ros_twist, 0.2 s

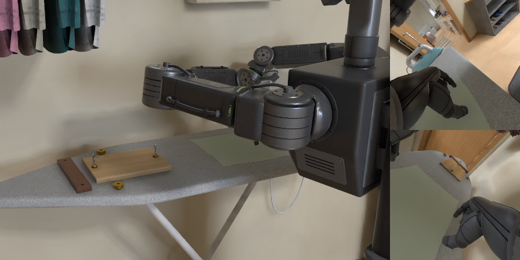R 569 -215 953, 0 0 -100, 35 94 0, 30, tips 13 10 105, 13 68 105, 5 37 63, -9 34 55, -18 33 50. L 383 -128 936, -1 1 -100, 33 94 0, 30, tips 13 -10 105, 13 -69 105, 5 -36 62, -8 -33 55, -18 -33 50. Base. Camera -429 895 1405, 70 -64 -32, -68 -74 0

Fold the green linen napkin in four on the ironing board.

right_twist: {linear: {x: 0.018, y: 0.062, z: -0.096}, angular: {x: 0.00, y: 0.00, z: 0.00}}
right_gripper: {position: 0.030}
right_thumb: {thumb_x: 0.000, thumb_y: 0.000, thumb_z: 0.000}
right_index: {index_x: 0.000, index_y: 0.000, index_z: 0.000}
right_middle: {middle_x: 0.000, middle_y: 0.000, middle_z: 0.000}
right_ring: {ring_x: 0.000, ring_y: 0.000, ring_z: 0.000}
right_little: {little_x: 0.000, little_y: 0.000, little_z: 0.000}
left_twist: {linear: {x: 0.029, y: -0.008, z: -0.048}, angular: {x: 0.00, y: 0.00, z: 0.00}}
left_gripper: {position: 0.030}
left_thumb: {thumb_x: 0.000, thumb_y: 0.000, thumb_z: 0.000}
left_index: {index_x: 0.000, index_y: 0.000, index_z: 0.000}
left_middle: {middle_x: 0.000, middle_y: 0.000, middle_z: 0.000}
left_ring: {ring_x: 0.000, ring_y: 0.000, ring_z: 0.000}
left_little: {little_x: 0.000, little_y: 0.000, little_z: 0.000}
cmd_vel: {linear: {x: 0.000, y: 0.000}, angular: {z: 0.00}}
